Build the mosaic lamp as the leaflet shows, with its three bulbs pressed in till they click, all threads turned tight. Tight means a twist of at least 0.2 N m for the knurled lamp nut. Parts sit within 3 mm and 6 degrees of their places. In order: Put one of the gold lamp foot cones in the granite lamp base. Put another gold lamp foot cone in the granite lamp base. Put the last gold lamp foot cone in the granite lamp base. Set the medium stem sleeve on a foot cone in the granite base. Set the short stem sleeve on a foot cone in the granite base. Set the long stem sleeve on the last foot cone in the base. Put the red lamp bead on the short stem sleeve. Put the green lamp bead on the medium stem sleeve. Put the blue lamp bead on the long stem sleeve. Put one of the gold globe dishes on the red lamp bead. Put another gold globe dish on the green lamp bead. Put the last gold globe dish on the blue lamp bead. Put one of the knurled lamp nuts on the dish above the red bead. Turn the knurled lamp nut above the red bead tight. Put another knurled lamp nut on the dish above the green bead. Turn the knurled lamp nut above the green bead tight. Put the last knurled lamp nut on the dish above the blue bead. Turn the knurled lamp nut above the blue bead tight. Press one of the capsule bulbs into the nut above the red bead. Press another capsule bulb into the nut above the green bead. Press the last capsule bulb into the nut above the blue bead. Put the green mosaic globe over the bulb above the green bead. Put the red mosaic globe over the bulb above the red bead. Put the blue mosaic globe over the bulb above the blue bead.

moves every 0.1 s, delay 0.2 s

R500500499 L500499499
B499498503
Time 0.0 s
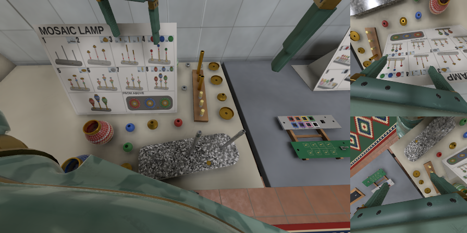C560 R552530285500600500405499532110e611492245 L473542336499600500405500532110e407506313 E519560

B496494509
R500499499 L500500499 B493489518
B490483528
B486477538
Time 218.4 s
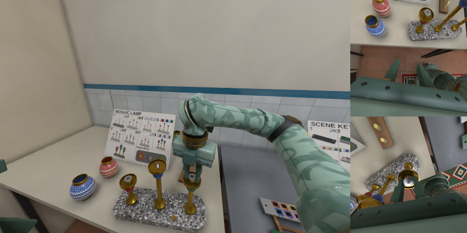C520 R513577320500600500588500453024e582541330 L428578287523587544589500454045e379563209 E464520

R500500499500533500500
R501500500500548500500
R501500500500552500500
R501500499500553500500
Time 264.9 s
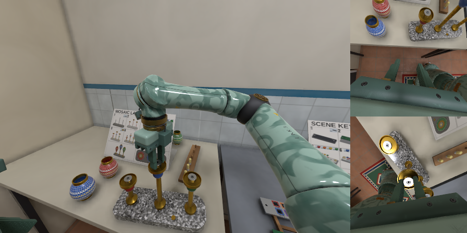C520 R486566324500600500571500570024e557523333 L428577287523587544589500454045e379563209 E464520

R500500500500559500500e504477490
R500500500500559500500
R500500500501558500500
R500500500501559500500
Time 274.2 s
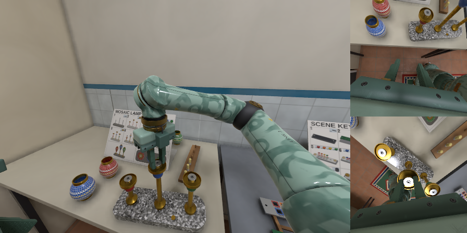C520 R486567324500600500586500551024e556529335 L428578287523587544589500454045e379563209 E464520

R500499500500550500500
R500499500500551500500
R500499500500551500500
R500499500500551500500
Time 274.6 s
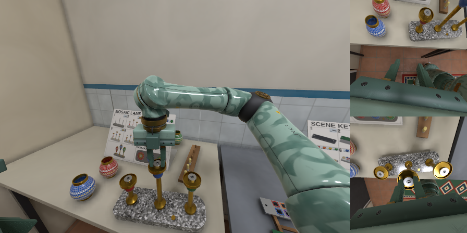C520 R486567324500600500598500478024e557522332 L428578287523587544589500454045e379563209 E464520

R501499500500551500500
R501499500500551500500
R501499500500540499500
R500499499500521499500
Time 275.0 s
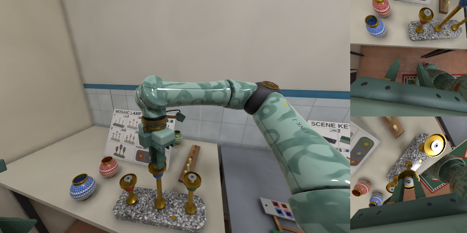C520 R486567324499600500557500418025e559515329 L428578287523587544589500454045e379563209 E464520

R500499499
hold
hold
hold
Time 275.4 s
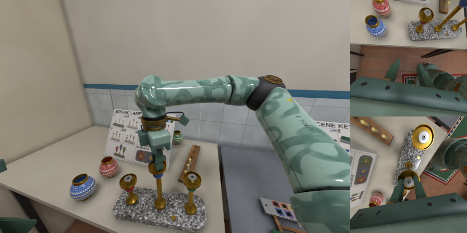C520 R486567324500600500541500409025e558513328 L428578287523587544589500454045e379563209 E464520

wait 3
R501499499500513501500
R501499499500524501500
R501499499500519500500
hold
hold
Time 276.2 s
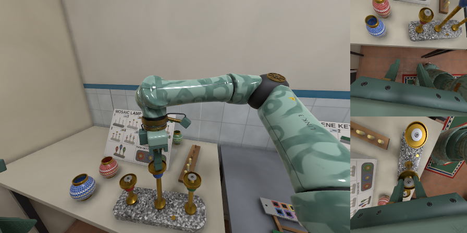C520 R486567324500600500520500402026e559511327 L428578287523587544589500454045e379563209 E464520

R500499499500513500500
R501499499500523500500
R501499499500518500500e500490494
hold
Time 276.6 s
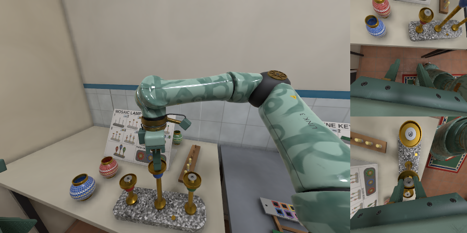C520 R486567324500600500502500400025e559509326 L428578287523587544589500454045e379563209 E464520

hold
hold
R500499499500512500500
R500499499500522500500e499500500
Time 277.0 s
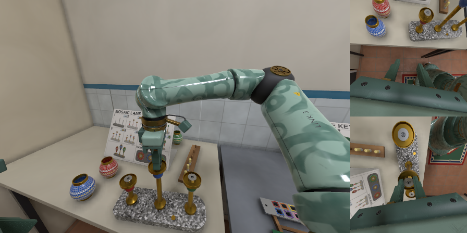C520 R486567324500600500496500400024e559507325 L428578287523587544589500454045e379563209 E464520

R500499499500518500500
hold
hold
hold
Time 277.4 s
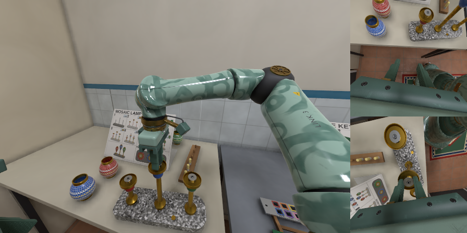C520 R486567324500600500476500403025e558507325 L428578287523587544589500454045e379563209 E464520

R501499499500502500511
hold
hold
hold
R500500500500500500500
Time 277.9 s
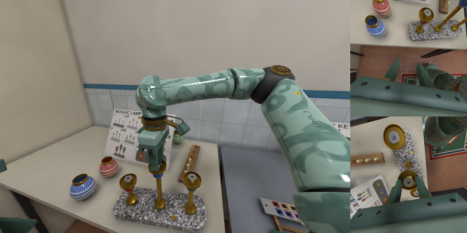C520 R486566324500600500474500403036e558507325 L428578287523587544589500454045e379563209 E464520

hold
hold
R501487499500497500500
R503477501500491500500
R509479505500478501500
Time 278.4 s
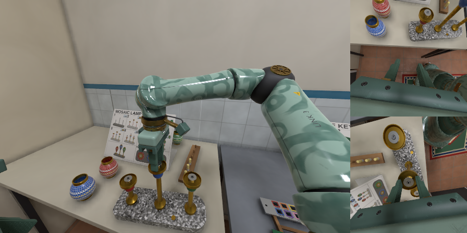C520 R486565324500600500476500403036e559507324 L428578287523587544589500454045e379563209 E464520

R516489511500466501500
R522503517500459501500
R525514521500457501497
R525523523500456500500
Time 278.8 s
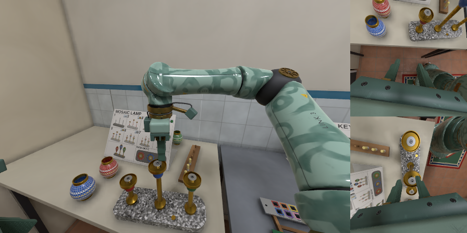C520 R492560328498600500520500402036e565512326 L428578287523587544589500454045e379563209 E464520

R525528525501457498500
R523534527503457497500
R522538529505457496500
R520540529507458496500
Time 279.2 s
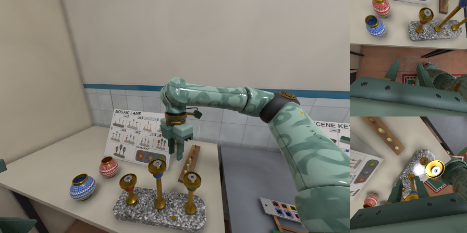C520 R502572339500600500575500434033e574527331 L428578287523587544589500454045e379563209 E464520

R517542529509459497500
R514541527511462498500
R511538524512465498500
R507530518512472500500
